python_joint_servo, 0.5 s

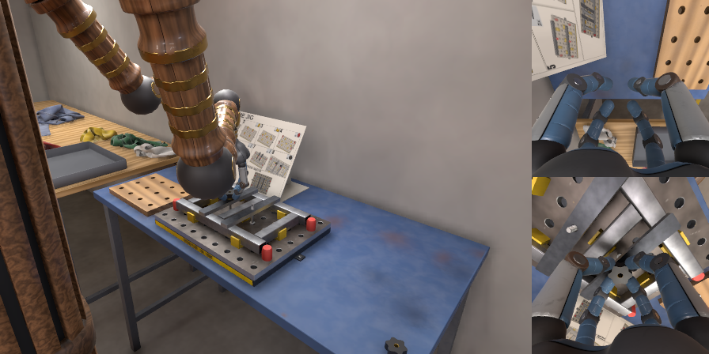R joints -18 14 -25 89 6 -101 -47, 520 100 962, 0 0 -100, 0 100 0, 32, tips 0 -26 178, 25 -1 179, 0 26 178, -26 0 178. L joints 1 32 37 80 -19 -105 7, 681 512 1057, 0 0 -100, -71 -71 0, 42, tips 0 31 179, 31 0 179, 0 -30 179, -31 0 179. Torso joints 654. Base. Camera -163 -663 1454, 69 61 -39, 67 -74 1
right.servo_j([-0.314, 0.243, -0.432, 1.548, 0.098, -1.769, -0.821])
right.gripper.move(0.032)
right.move_thumb(0.000, -0.026, 0.178)
right.move_index(0.025, -0.001, 0.179)
right.move_middle(0.000, 0.026, 0.178)
right.move_ring(-0.026, 0.000, 0.178)
left.servo_j([0.010, 0.563, 0.647, 1.388, -0.333, -1.836, 0.116])
left.gripper.move(0.042)
left.move_thumb(0.000, 0.031, 0.179)
left.move_index(0.031, 0.000, 0.179)
left.move_middle(0.000, -0.030, 0.179)
left.move_ring(-0.031, 0.000, 0.179)
torso.move(0.654)
base.move(0.000, 0.000, 0.000)

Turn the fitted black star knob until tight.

right.servo_j([-0.412, 0.230, -0.308, 1.556, 0.064, -1.768, 0.099])
right.gripper.move(0.017)
right.move_thumb(0.000, -0.012, 0.172)
right.move_index(0.005, 0.001, 0.168)
right.move_middle(0.000, 0.006, 0.168)
right.move_ring(-0.007, -0.001, 0.168)
